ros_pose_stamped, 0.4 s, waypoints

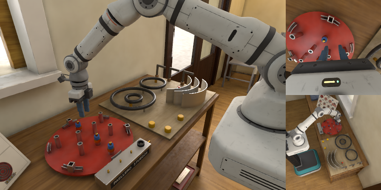R 701 199 105, 1 0 -100, 38 -92 0, 34. Base. Camera 96 593 535, 52 -72 -46, -81 -59 0
pose: {position: {x: 0.7007, y: 0.1994, z: 0.1053}, orientation: {x: -0.981, y: -0.195, z: -0.003, w: 0.000}}
gripper: {position: 0.0335}
base: {forward: 0.0000, left: 0.0000, turn_left: 0.000}

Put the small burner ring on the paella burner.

pose: {position: {x: 0.6814, y: 0.0494, z: 0.1126}, orientation: {x: -0.986, y: -0.167, z: 0.000, w: 0.003}}
